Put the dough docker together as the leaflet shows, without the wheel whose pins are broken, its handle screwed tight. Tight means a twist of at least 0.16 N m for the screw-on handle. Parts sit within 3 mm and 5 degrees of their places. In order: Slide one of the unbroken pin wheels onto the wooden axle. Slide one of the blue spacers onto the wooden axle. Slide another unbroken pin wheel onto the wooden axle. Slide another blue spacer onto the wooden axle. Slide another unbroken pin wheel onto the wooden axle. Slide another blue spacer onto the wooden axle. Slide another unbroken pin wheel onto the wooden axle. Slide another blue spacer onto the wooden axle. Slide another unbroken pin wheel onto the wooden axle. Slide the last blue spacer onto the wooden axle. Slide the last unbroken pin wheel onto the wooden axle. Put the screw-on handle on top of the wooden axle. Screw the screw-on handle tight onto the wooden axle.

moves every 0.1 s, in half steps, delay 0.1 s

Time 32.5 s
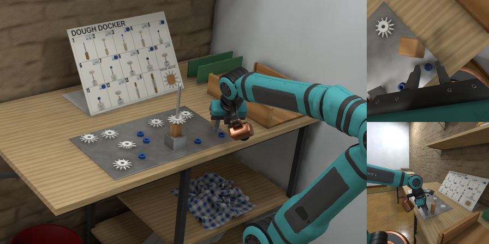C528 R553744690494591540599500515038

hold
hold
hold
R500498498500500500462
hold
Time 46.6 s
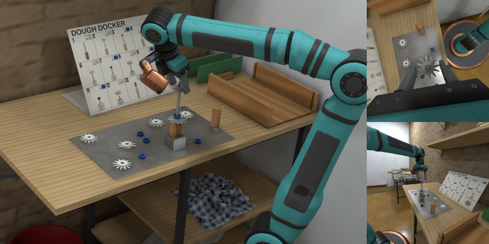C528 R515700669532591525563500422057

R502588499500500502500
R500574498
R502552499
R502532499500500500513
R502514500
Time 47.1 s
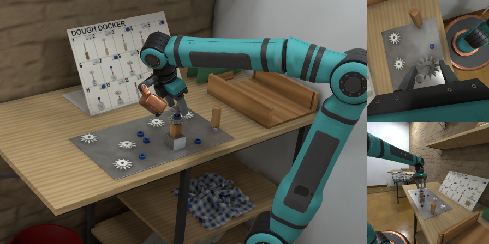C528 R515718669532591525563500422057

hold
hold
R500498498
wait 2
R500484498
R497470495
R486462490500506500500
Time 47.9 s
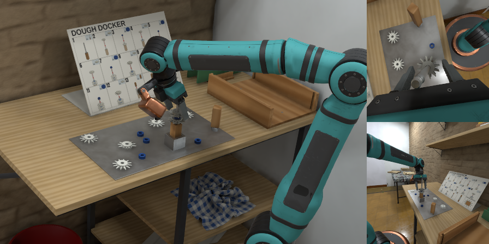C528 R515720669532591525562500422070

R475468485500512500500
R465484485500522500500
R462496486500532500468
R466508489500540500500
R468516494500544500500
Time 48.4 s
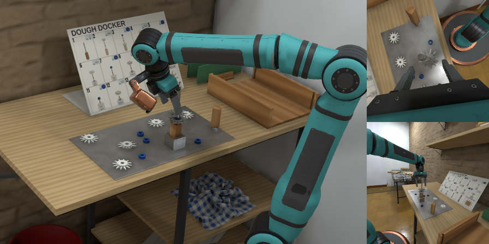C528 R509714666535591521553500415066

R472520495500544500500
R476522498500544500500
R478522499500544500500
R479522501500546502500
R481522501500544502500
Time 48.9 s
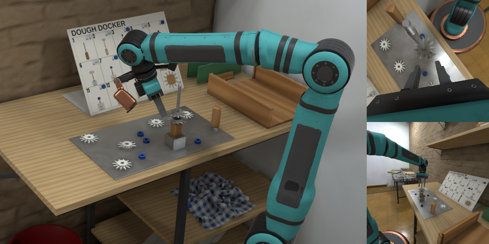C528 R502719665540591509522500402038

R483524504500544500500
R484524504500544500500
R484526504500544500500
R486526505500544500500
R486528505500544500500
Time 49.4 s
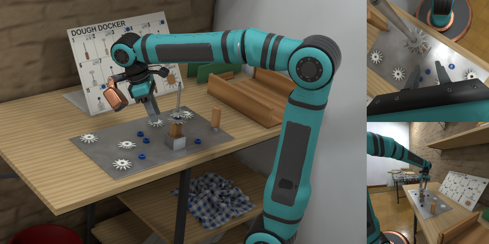C528 R498725666541591494487500401038

R486530507500544500500
R485532509502544500500
R485532509502544500500
R485534509500540500500
R489534510500532502500
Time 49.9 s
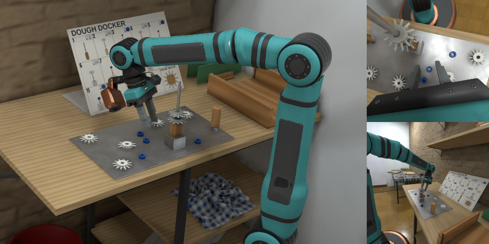C528 R494732668537591481454500411038

R494530509500522502500
R497522505
R499516504
hold
hold
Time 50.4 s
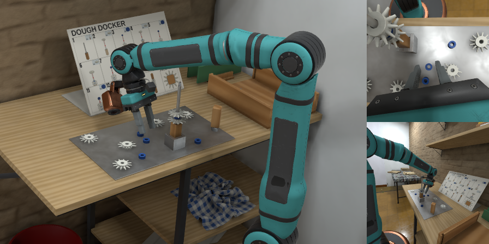C528 R492738670533591475440500420038

hold
R502510500
R502524500
R502538500
R502542500
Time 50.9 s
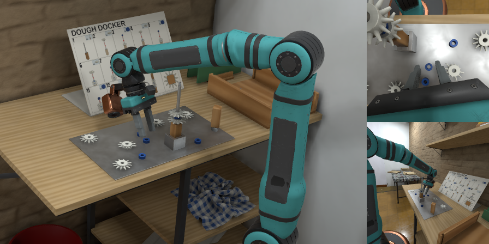C528 R492742670533591476441500420038

R502534500
R502522500
hold
hold
hold
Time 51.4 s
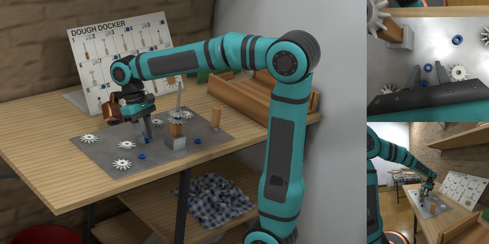C528 R492748670533591476441500420038

R500498498500500500462
hold
hold
R502498500
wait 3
R502484499
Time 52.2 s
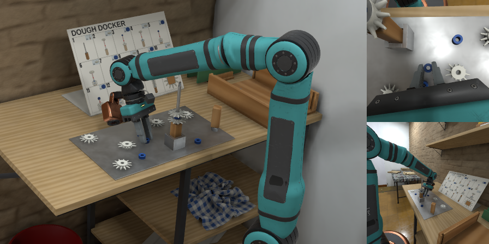C528 R492748670533591475441500420021

R502466499500502500500
R502440499500506500500
R504418499500512500500
R507398498500520500500
R511386497500528500500
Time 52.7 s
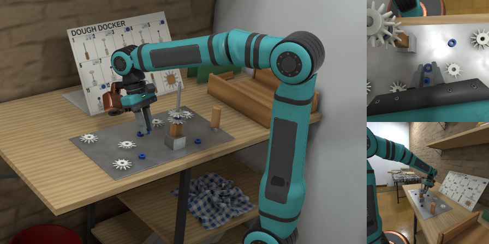C528 R492737670532591474437500422021

R514380495500534500500
R518378494500538500500
R524380494500542500500
R531382493498542500500
R541386494498540500500
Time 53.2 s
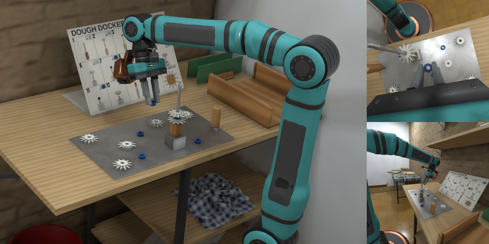C528 R495713669524592468420500440021

R549392494498538500500
R562410493500534498500
R572432491500528498500
R568460492500518498500
R555482493
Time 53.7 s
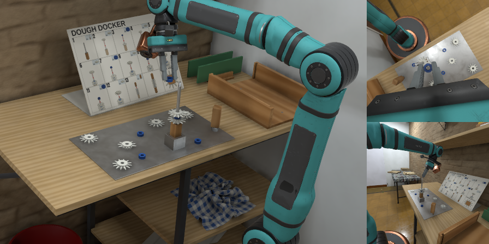C528 R508691668514591462406500467021

R536496497500502500500
R523500498
R513500499
hold
hold
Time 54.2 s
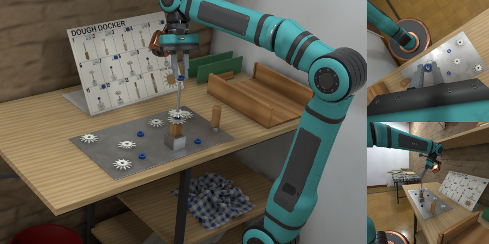C528 R515690667513591461405500469021

hold
R500502498
R500506498
R500512498
R500518498
R500522498
R502528499
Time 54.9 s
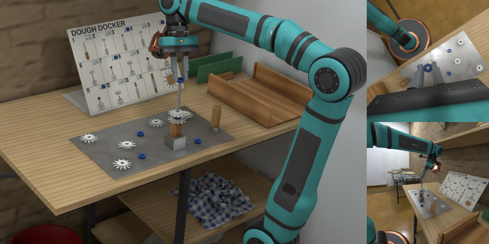C528 R514692667513591461405500469021

R502540499
R502554499
R500572498
R500580498
R502578499
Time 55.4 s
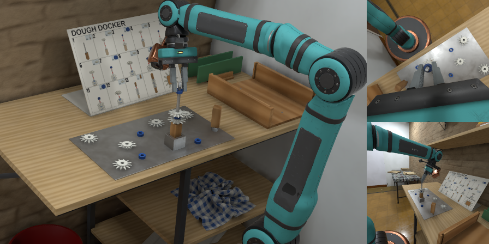C528 R514702667513591461405500468021

R502566499
R502546499
R500528498502500500514
R500514498
hold
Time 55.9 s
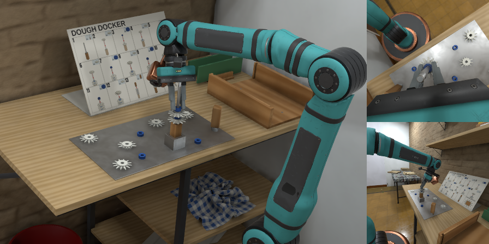C528 R515716667513591461405500468029

hold
hold
hold
R501482502
R500470506
R492464525500504500500
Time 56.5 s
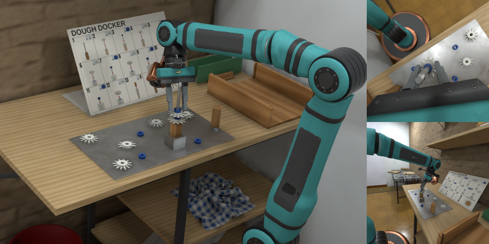C528 R514716667513591462405500468035

R482472545500510500500
R470494569498522500500
R463518581500532500538
R461540581500540500500
R465552574500542500500
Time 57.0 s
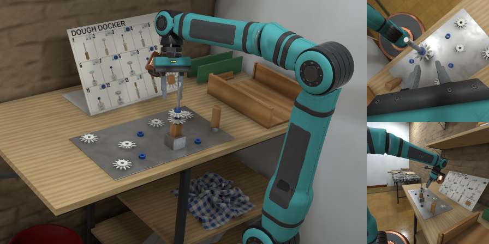C528 R509714680507591460402500482049

R467560566500544500500
R468566562502544500500
R467574556502542500500
R471576550502536500500
R478568538502526500500
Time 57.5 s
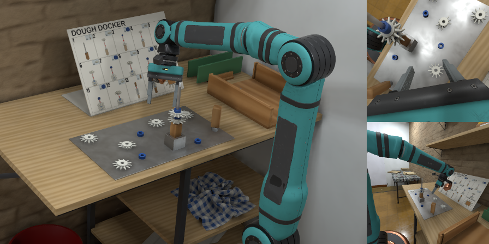C528 R501729695494591459401500515073

R485554527502516500500
R493534513
R497520505
R500508500
hold
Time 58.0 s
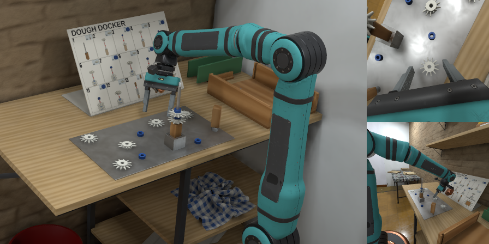C528 R498739700490591460403500525073

hold
hold
R500510500
R500524500
R500538500
R502540500
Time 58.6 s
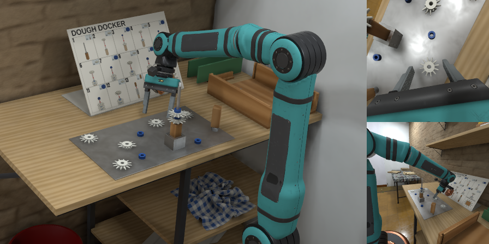C528 R498741700490591461403500525073

R502532499
R502522500500502500500
hold
hold
R500498498
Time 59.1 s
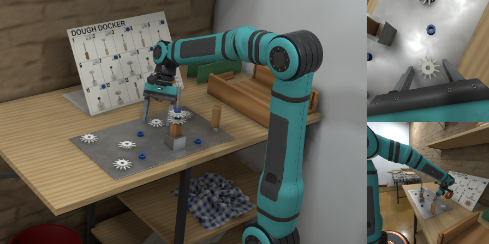C528 R498748700490591460403500525073

R500498498500500500460
R500498498500500500460
R500498498500500500460
R500498498500500500490
R500498498500500500490
R502498499500500500490
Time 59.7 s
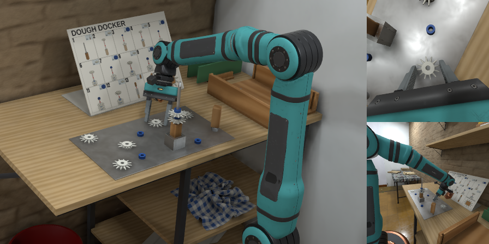C528 R498748700490591460403500525057

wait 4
R500484498
R500464498
R503434495
R507410489500502502500
R511388480500504502500
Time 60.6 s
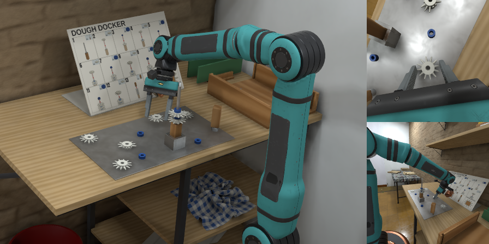C528 R498741699490591460403500525057

R513378472500506500500
R517374465500506500500
R518376459500506500500
R524380453500508500500
R526384445498508500500
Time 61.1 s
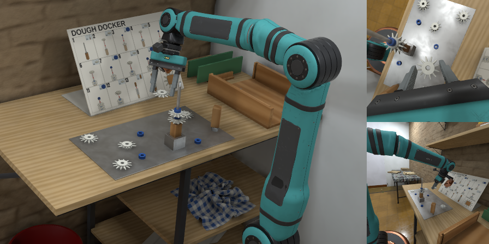C528 R501714693488591462405500530057

R533390436498508500500
R536398429498506500500
R540414421500506500500
R541432418
R537462425500504500500
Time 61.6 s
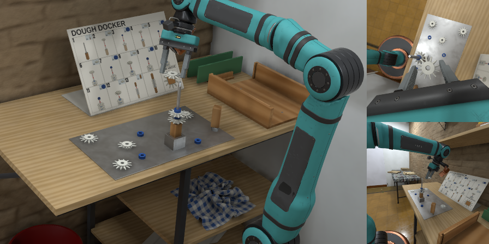C528 R508693680486591462406500535057

R529488441
R518504461
R510506478
hold
R503500495
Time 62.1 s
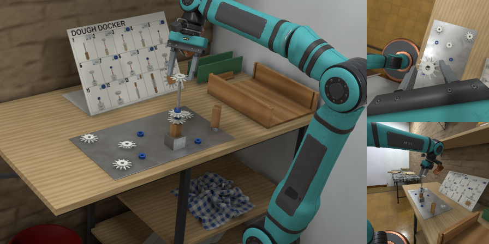C528 R514690668485591462407500537057

hold
R502498499
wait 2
R502502499
R502506499
R502512499
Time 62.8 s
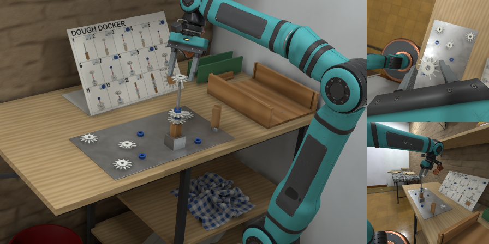C528 R514690667485591462407500537057

R500516498
R500522498
R500526498
R502536500
R502546500
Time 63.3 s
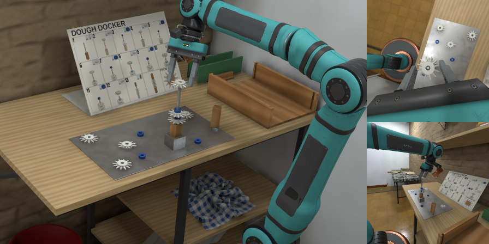C528 R514695667485591462407500537057

R502562499
R500574498
R500572498
R500560498
R502540499
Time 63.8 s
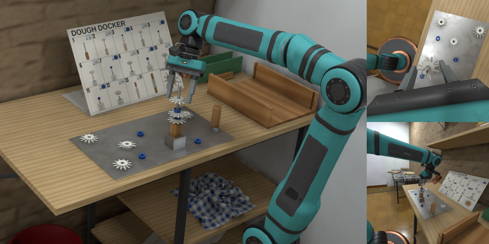C528 R514710668485591462407500536057

R502526499500500500513
hold
hold
hold
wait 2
R503484503
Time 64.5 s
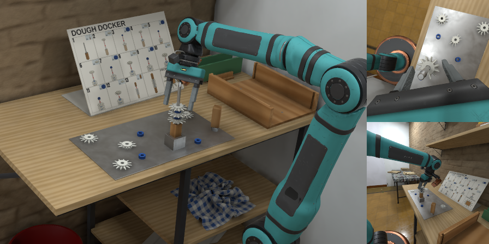C528 R514714668485591462407500536070

R504472509
R506464533
R505472555
R492496572
R473522574500500500468
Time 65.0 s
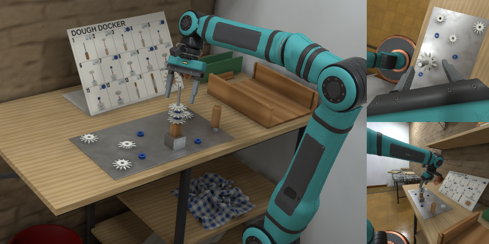C528 R515709672485591462407500536070

R448552559
R431570538
R417580512
R413582495
R414580480
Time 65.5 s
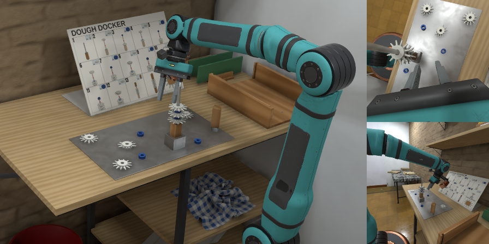C528 R503720684486591462407501536038

R424574475
R440562477
R459546482
R479530486
R490518491
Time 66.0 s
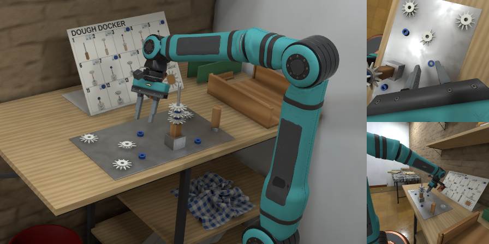C528 R487736680486591462407501536038

hold
hold
hold
R502510500
R501522502
